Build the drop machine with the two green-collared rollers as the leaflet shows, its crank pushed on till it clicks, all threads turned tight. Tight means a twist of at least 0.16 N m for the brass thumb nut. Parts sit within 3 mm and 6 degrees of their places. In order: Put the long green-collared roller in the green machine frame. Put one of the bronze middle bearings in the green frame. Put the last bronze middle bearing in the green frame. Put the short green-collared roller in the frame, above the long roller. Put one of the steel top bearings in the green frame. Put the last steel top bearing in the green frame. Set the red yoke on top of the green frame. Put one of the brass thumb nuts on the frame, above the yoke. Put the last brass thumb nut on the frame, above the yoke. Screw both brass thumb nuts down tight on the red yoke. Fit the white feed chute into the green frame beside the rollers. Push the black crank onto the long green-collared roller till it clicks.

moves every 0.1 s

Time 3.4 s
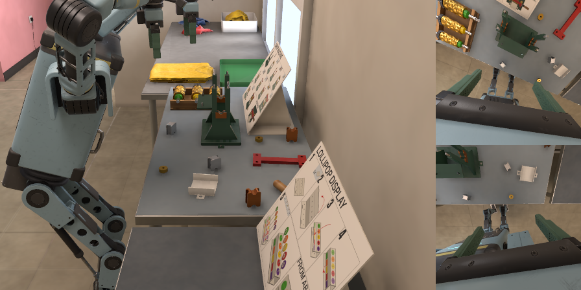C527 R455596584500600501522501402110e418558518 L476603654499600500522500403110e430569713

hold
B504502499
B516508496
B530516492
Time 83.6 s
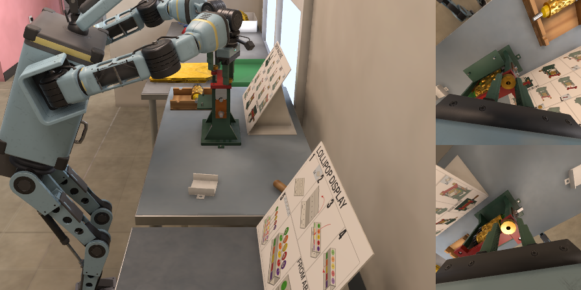C527 R510638636500600501472501404037e459599580 L497637674499600500576500565028e435591718

R501501500500443500500e500501500 L501501500500557499500
R500499499500446500500 L501501500500558500500
R500499499500466500500 L501501500500558500500
R501500500500492500485 L501501500500558500500
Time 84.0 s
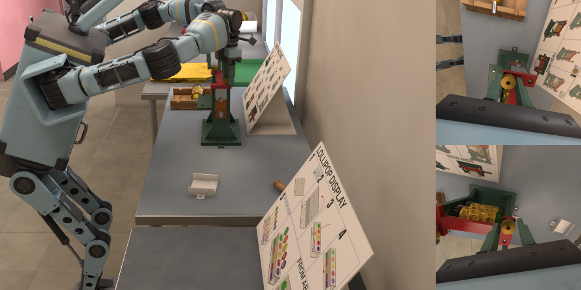C527 R510638636500600501543501410037e460600580 L497637674500600500599500483028e436593719

R501501501500523500500 L501501500500559500500e501503501
R500501500500547500500 L501501500500559500500
R500501500500557500500 L501501500501558500500
R500501500500558501500 L500501500500558500500
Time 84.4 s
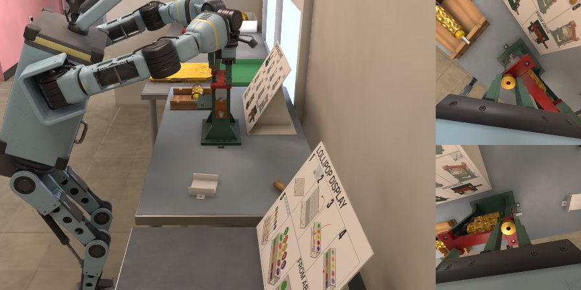C527 R510638636500600501487501401027e459599580 L497637674500600500549500413028e436595720

R500501501500558500493 L500501500500558500500
R500501501500559500504 L500501501501554500500
R500501501500559500500 L500501501501534500500
R500501501500558500500e499495501 L500501501500508500510
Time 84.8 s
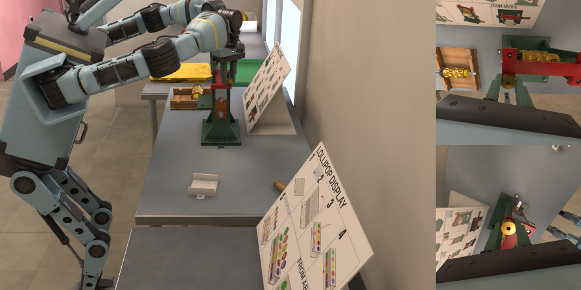C527 R510638636500600501415500448027e459598580 L497637674500600500479500402028e437597720

R501501501500558500500 L500501501500477500509e500497499
R501501501500559500500 L501500500500453500500
R501501501500559500500 L501499499500443500500
R501501501500558500500 L501500500500442500500
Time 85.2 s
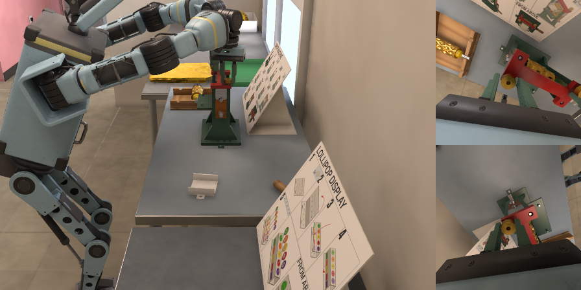C527 R510638636500600501406500533027e458596580 L497637674500600500535500406037e437596720

R501501501500558500500e498493501 L500500501500442500500e497492499
R502501501500559500500 L500500501500442500500
R502501501500559500500 L501500500500441500500
R502501501500559500500 L501501500499441500500
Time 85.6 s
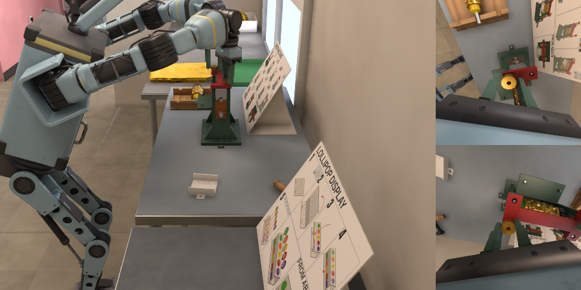C527 R510638636500600501467499594027e457594580 L497637674500600500595500469037e436593719

R502501501500558500500 L501501500500442499500
R502501501500558500500 L501500500500442500500
R502500500500559500500 L501500500499442500500
R502500500500559500500e497491503 L501500500499442500500e497492499
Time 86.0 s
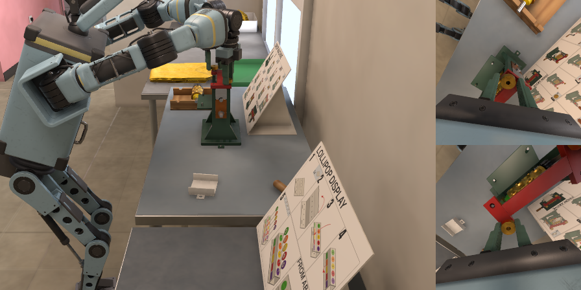C527 R510638636500600501552499585027e457592581 L497637674500600500584500554037e435591719

R502500500500558500500 L500500500500441500500
R502500500500558500500 L501500500500441500500
R502500500500559500500 L501502500500442500500
R501500500500555500500 L501500500500442500500
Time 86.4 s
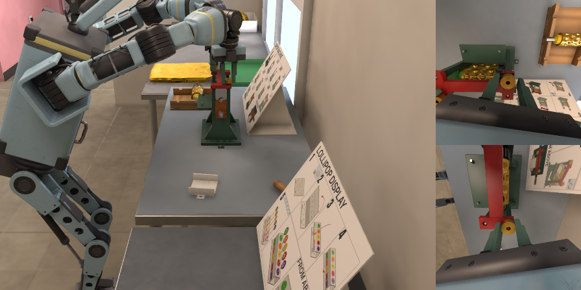C527 R510638636500600501599500513027e455589581 L497637674500600500511500599037e434588718

R501500499500534500500 L500500500500442500500e495491496
R501500499500508500510 L500500500500442500500
R501500499500477500500 L500500499500441499500
R501500500500453500500 L500500500500441500500
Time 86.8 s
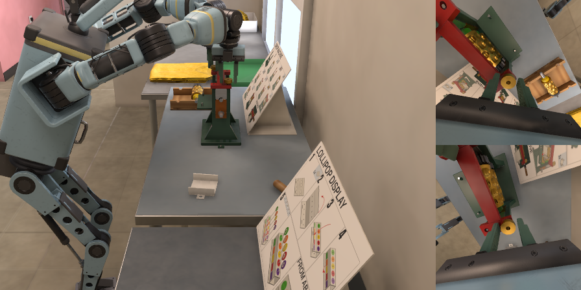C527 R510638636500600501600500499037e455589581 L497637674500600501430500571037e432585716

R500501500500443500500 L500500500499442500500
R500501500500442500500e502504499 L500500500499442500500
R500500500500442500500 L500500500500442500500
R500500500500441500500 L500500500500446500500
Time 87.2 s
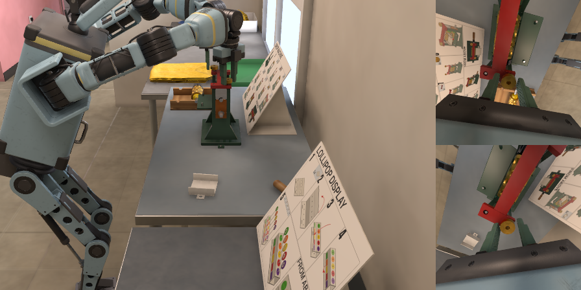C527 R510638636500600501565499576037e456591581 L497637674500600500400500490037e431582714

R500501500500441500500 L500501500500466500500
R500500500500442500500 L500500500500492500484
R500500501500442500500 L500499500500523500500
R500500500500442500500 L500500501500547500500e502504504
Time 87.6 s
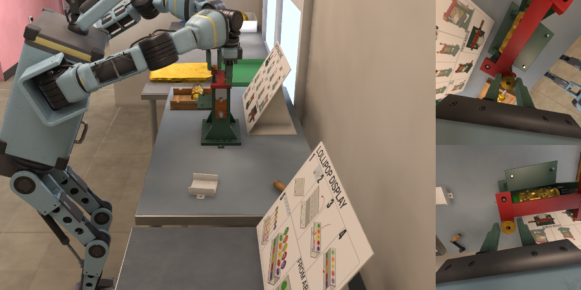C527 R510638636500600501482499598037e458594581 L497637674500600500403500476029e431582714

R500500500500442500500 L501500501500557500500
R500500500501441500500e501502499 L501500501501559500500
R500500500500441500500 L501500501500558500500
R500500500500442500500 L501500501500558500490
